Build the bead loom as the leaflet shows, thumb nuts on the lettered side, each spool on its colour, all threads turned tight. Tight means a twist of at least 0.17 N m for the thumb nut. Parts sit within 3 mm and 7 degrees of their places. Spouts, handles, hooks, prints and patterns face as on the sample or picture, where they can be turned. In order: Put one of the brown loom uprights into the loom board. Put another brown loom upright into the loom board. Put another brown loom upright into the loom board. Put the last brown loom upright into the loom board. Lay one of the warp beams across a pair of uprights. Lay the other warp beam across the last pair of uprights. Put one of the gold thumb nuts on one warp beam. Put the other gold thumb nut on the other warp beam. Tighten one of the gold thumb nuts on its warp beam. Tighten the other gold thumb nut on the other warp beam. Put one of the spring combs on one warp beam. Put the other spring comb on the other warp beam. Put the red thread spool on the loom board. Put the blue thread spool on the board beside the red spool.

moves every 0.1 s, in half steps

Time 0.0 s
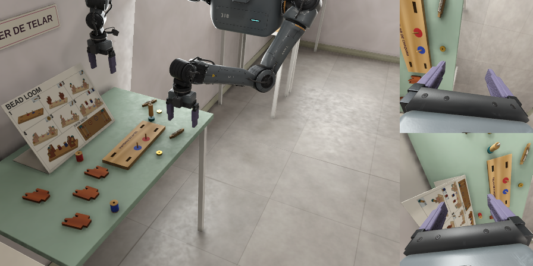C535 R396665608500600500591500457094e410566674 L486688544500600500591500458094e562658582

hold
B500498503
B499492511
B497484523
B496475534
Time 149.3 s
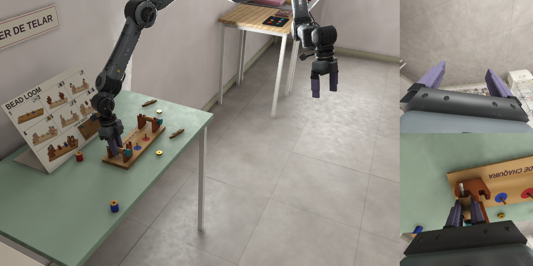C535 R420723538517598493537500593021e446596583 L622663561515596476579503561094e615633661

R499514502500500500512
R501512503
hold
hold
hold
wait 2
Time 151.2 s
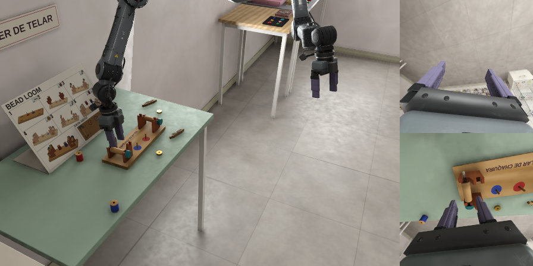C535 R422710537510599490533506594044e439577583 L621663561514596476579503561094e615633661

R554470491481472529500
R552472491483472532500
R549478494484474535500
R547482497485474537500
R546486503486476540500
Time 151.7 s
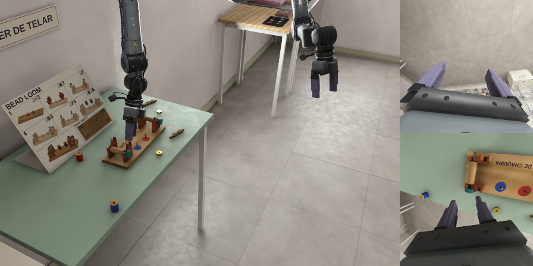C535 R436703536484595473502528596044e436568585 L622663561515596476579503561094e615633661

R544492509488476540500
R543498515492478542500
R540502518494480542500
R537508521498482544500
R531514526499484544500
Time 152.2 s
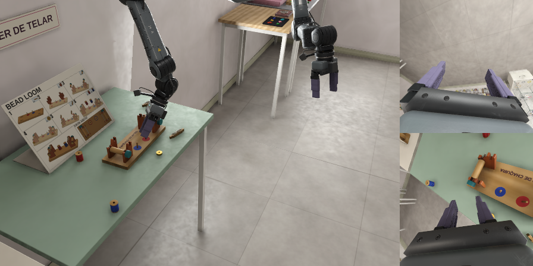C535 R447702539459582461473530592044e441577580 L622663561515596476579503561094e615633660

R531518528501486545500e564584463
R527522531503488547500e583602463
R529526527504490548500
R526534530505492546500
R520548528505494540500
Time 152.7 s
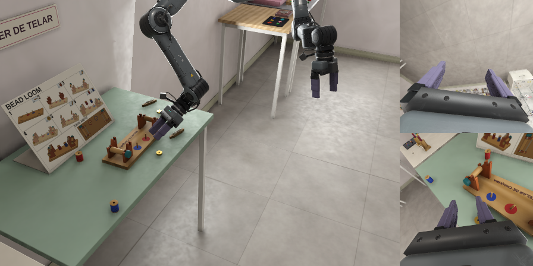C535 R456709548431557455451509587044e463605574 L622663561515596476579503561094e615633660

R514560526504496531500
R506556515502500518500
R500544506500500506500
R496524499
hold
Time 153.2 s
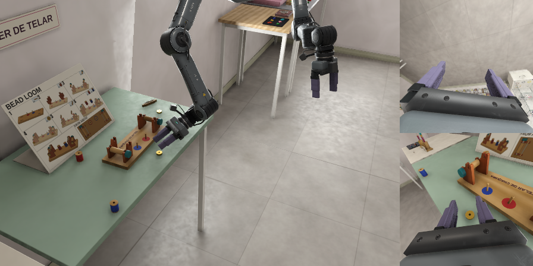C535 R458721551424547455449500586044e478621579 L622663561515596476579503561094e615633660

hold
R500500500
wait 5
R499500502
hold
hold
hold
R499512502500494500500
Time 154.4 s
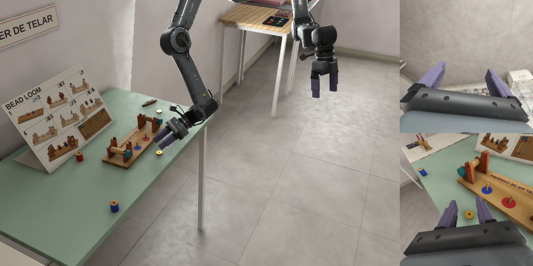C535 R458722552424547455449500586044e477621579 L622663561515596476579503561094e615633661

R501526503500490500500
R501536503500490500500
R502540501500492500500
R500534500
R502524501
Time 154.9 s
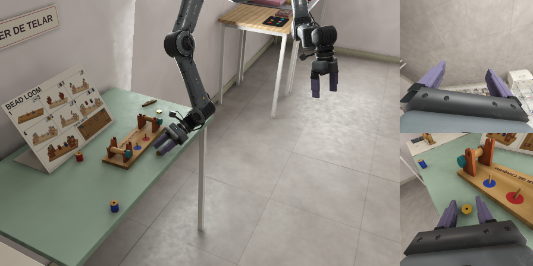C535 R458731552428546449442500582044e481624581 L622663562515596476579503561094e615633660

R500512500
hold
R500500500
R501500498500500500460
R500500500500500500460
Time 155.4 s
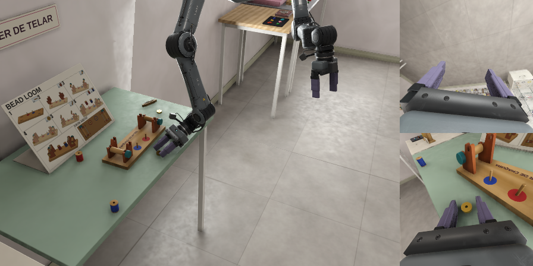C535 R458732552428547449443500582044e483625581 L622663561515596476579503561094e615633660

R500500500500500500460
hold
R500500500500500500460
hold
hold
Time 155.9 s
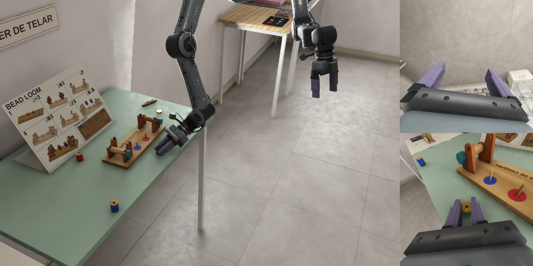C535 R458732552428547449442500582023e483625581 L622663561515596476579503561094e615633661

hold
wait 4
R500480500
R499458497501502496500
R496450486501508484500
R495454479502514471500
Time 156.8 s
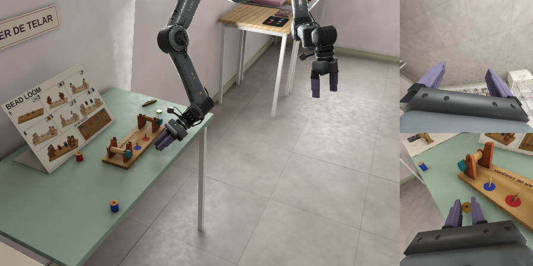C535 R457724550430553452446504584023e475618577 L622663562515596476579503561094e615633661

R495468473504518463500
R495484473506520458500
R497492472505522455500
R499492472506522453500
R500490470506522453500
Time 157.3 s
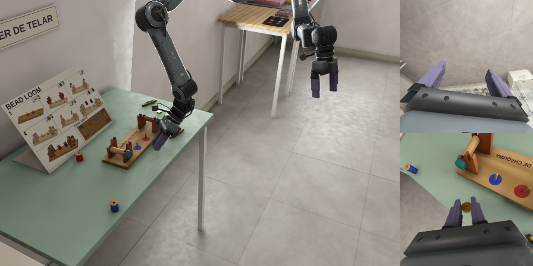C535 R457719543449580468469517593023e457596573 L622663561515596476579503561094e615633661

R500488468506522453500
R500488468503520454500
R500488468503520454500
R500488470506522453500
R500486468505522455500
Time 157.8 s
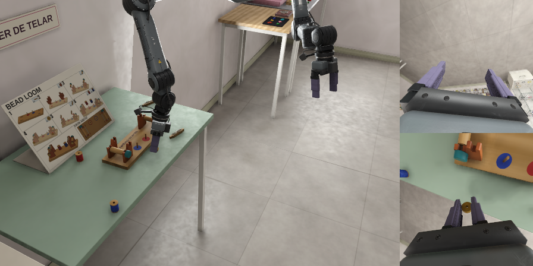C535 R457716534483596480497520598023e446583577 L621663561514596476579503561094e615633661

R500484468505522455500
R502484469505522455500
R503484467505520455500
R502484469505520455500
R501480466505522455500
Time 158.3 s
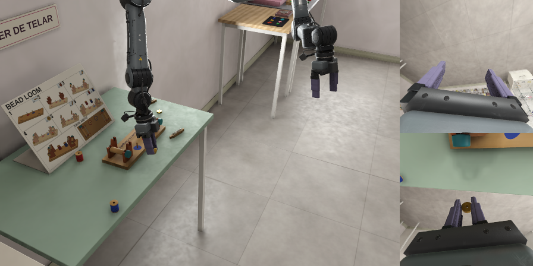C535 R457711525521596484524511596023e443580579 L622663561515596476579503561094e615633661

R501480466504522457500
R503484473502516463500
R501490484504512472500
R501494492
R501498496499502496500
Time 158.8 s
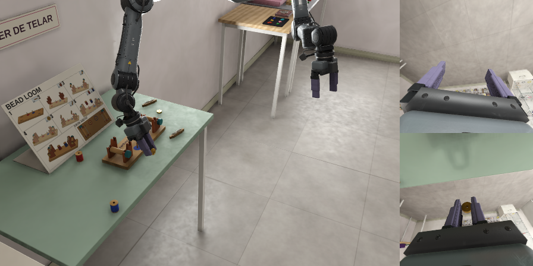C535 R457708520543589483537500593023e444585580 L622663561515596476579503561094e615633661

hold
hold
hold
B494497500
B483491500
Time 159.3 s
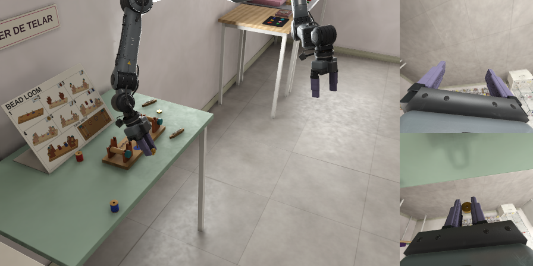C535 R457708520543588483537500593023e443585580 L620663562515596476579503561094e615633661

B472485500
B462479500
R497498501 B454474501
B449471501
B447470501
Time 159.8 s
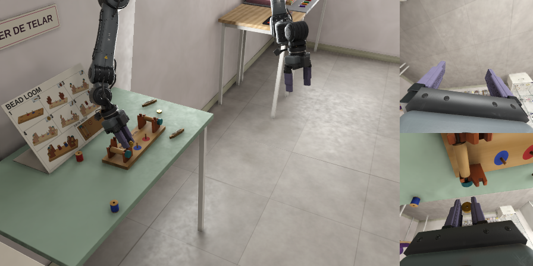C535 R431708532543589483537500593023e421585590 L595663574514596476579503561094e592633671

B447471501
B450472501
B455475500
B463480500
B473485500
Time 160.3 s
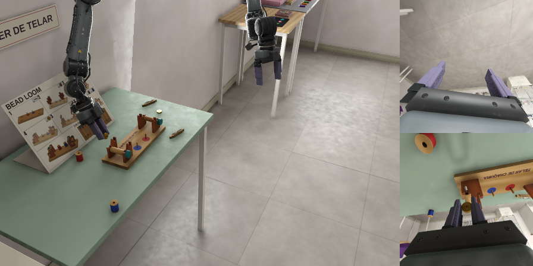C535 R406708544543588483537500593023e394585603 L570663586515596476579503561094e565633684

B484491500
hold
hold
hold
hold
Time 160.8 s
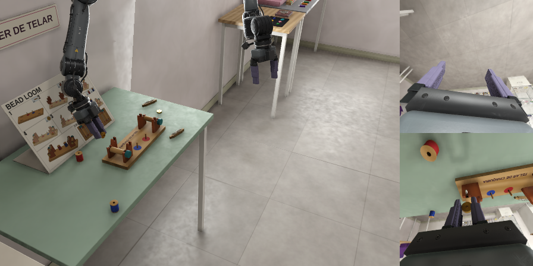C535 R404708545543588483537500593023e389585605 L568663587515596476579503561094e561633686

hold
hold
R500516500
R497534501
R499550504
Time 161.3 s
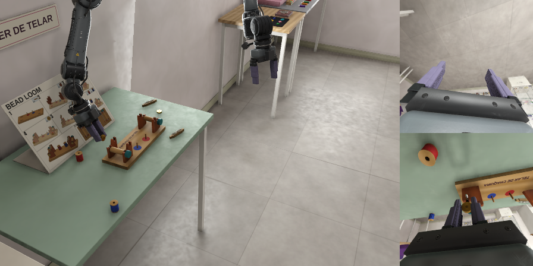C535 R403713545544588483537500593023e391588604 L567663587515596476579503561094e561633686

R497558501
R499554502
R499540502
R496520501
hold
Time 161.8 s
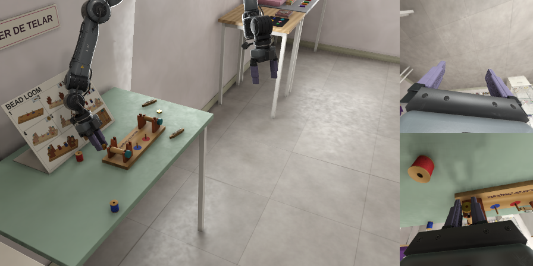C535 R402724546543588483537500593023e398602605 L567663587515596476579503561094e561633686

hold
hold
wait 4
R501500498
R501500496
hold
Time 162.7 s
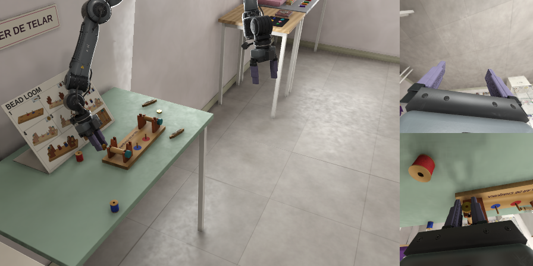C535 R403724545543588483537500593023e398602605 L567663587515596476579503561094e561633686

hold
hold
R503498497
R508498496
R508500496
R504500499
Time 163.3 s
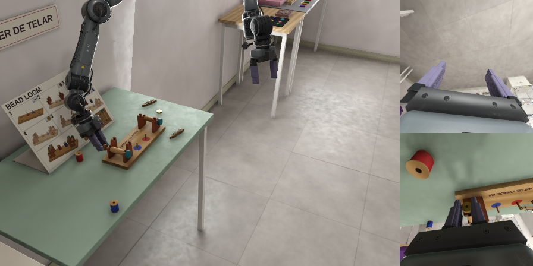C535 R404723544543588483537500593023e398602605 L567663587515596476579503561094e561633686

R504500499
R503500499
R503500499
R503500499
R503500499
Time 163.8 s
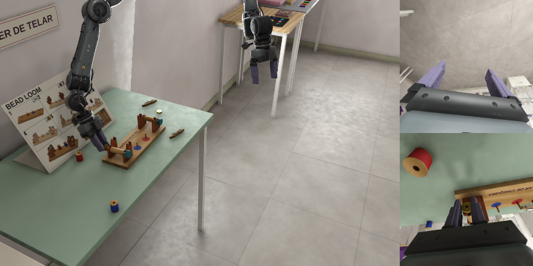C535 R405723544543588483537500593023e399602605 L567663587515596476579503561094e561633686

R504500499
R505500498
R506500496
R506500496
R506500496
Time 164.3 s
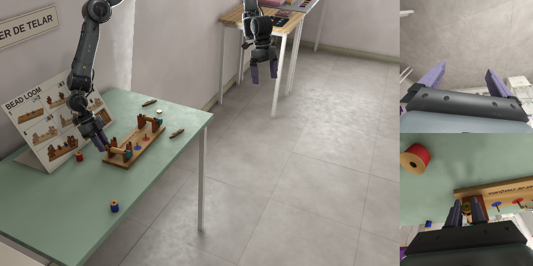C535 R406723543543588483537500593023e399602604 L567663587515596476579503561094e561633686

R505500498
hold
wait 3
R500500500500500500512
hold
hold
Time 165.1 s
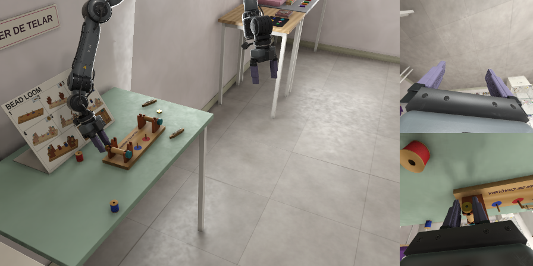C535 R407723543543588483537500593035e399602604 L567663587515596476579503561094e561633686

hold
hold
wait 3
R497480501
R495458502500500500508
R494436500
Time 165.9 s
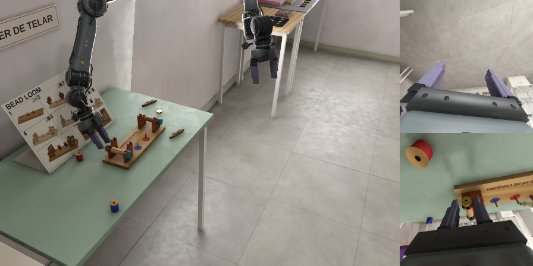C535 R406719544543589483537500593035e396596604 L567663587515596476579503561094e561633686

R504428499497496503500
R528440493484486509500
R553462487471476517500
R567474485467474520500
R567474483466474520500
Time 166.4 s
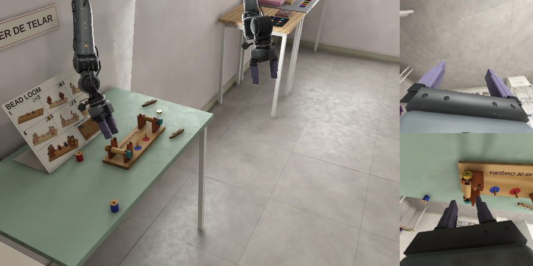C535 R417704541535589470519525595043e388580605 L567663587515596476579503561094e561633686

R565474484465472522500
R566476487467472522500
R566476487467474522500
R567478489468476525500
R568480494469476527500
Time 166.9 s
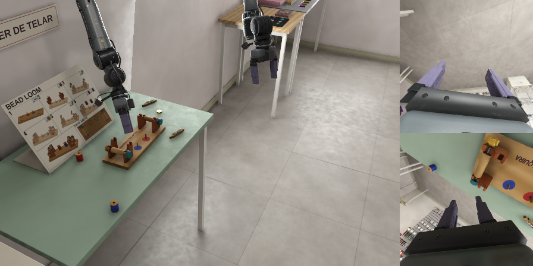C535 R436698538526583450486554583043e388578604 L567663587515596476579503561094e561633686

R568480498469478529500
R566482504472480533500
R568486511473482535500
R566490517474484538500e530532481
R564496524477486541500e540538476
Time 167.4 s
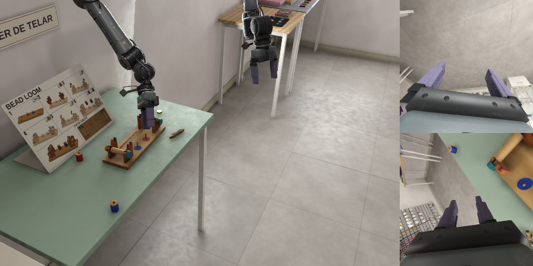C535 R454694541510573433452563562043e393584601 L567663587515596476579503561094e561633686

R560502534483488543500
R558512548489490545500
R552522558494490547500
R548530563501492547500
R542538569504496548500
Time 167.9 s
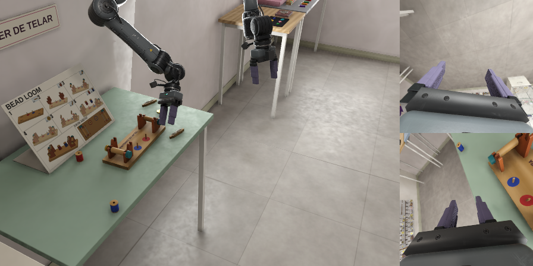C535 R469699555486568428424539552043e408599596 L567663587515596476579503561094e561633686

R538542574509498548500
R532544579512498544500
R526542577513500541500
R521534560510500533500
R515524541507500523500
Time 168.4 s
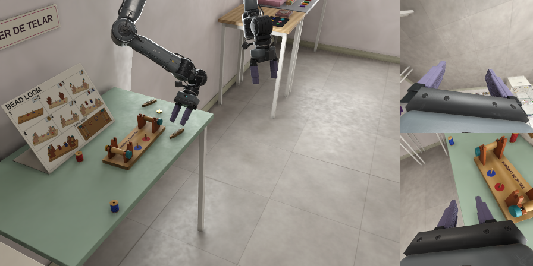C535 R477710575462565435415503553043e422623607 L567663587515596476579503561094e561633686

R506510519
hold
R498500499500500500500
hold
B500501499
B498505492
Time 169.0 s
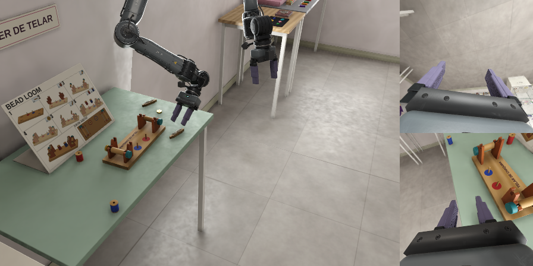C535 R477710576460565435415500553043e425626609 L567663587515596476579503561094e561633686

B495512480
B491520466
R501502503 B488528453
B486534442
B484538434
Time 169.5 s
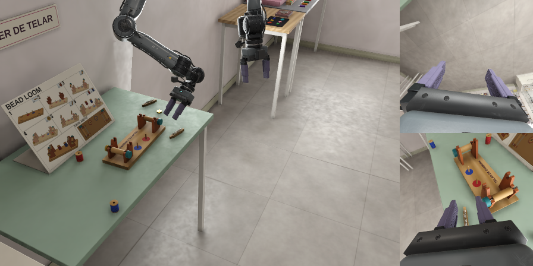C535 R466710591451565442424500565043e418626631 L556663589511596474587503549094e564633688

B483541429
B483543428
B483541431
B484538435
B486533443
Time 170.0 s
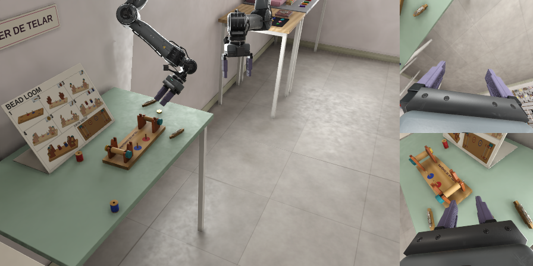C535 R451711622437565457444500583043e415626673 L537663596504596472597503524094e571633689

B489527453
B492520466
B495512480
hold
hold
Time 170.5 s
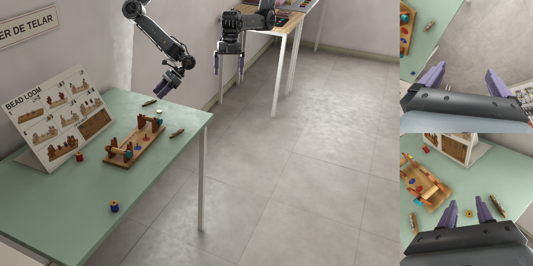C535 R447711637433565464453500588043e418626691 L530663601501596472599503513094e574633689

R499510497 B500500500
R501526498
R501538496
R500542494
R499536496499500502500
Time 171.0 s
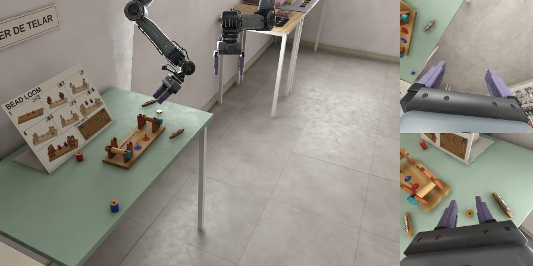C535 R447718635432564464453500588043e422627688 L530663600500596472599503513094e574633689

R503528499
R500516500
hold
hold
hold
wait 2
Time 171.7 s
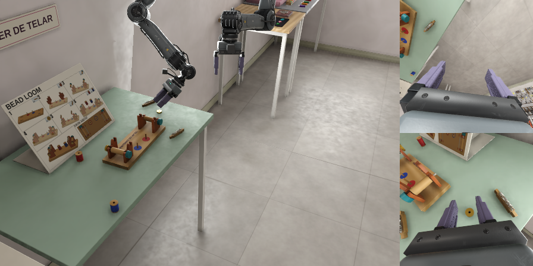C535 R447722635432564464453500588043e424628687 L530663601500596472599503513094e574633689

hold
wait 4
R499512502
R499524502
R502534501
R502540501501502498500
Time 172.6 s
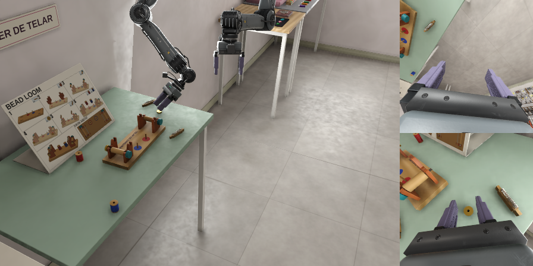C535 R447728635432564464454500589043e427629686 L530663601500596472599503513094e574633689

R501536503
R501526503500500500500
R500512500
hold
R500500500
R500500500500500500460
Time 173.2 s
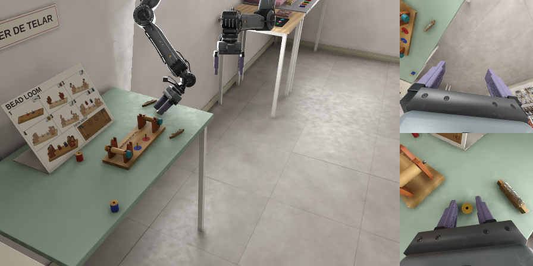C535 R447732636432564465454500589043e431631685 L530663601500596472599503513094e574633689

R500500500500500500460
R500500500500500500460
R500500500500500500461
hold
hold
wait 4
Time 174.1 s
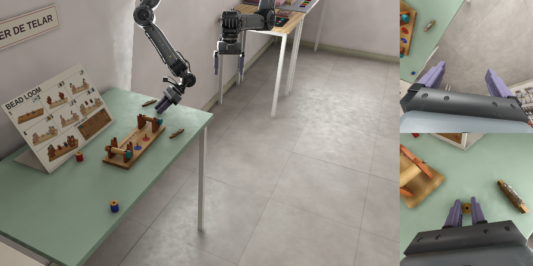C535 R447732636432564465454500589023e431631685 L530663601500596472599503513094e574633689

R500482500
R500460500501500498500
R494440494499502489500
R488426487497506478500
R481422476495508466500
